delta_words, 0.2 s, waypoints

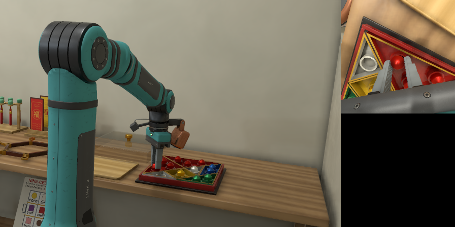R -22 423 1327, 0 100 0, -42 0 91, 25. Camera 468, 1 18 98, 100 -7 0

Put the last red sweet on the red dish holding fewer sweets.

R away 1 open 10
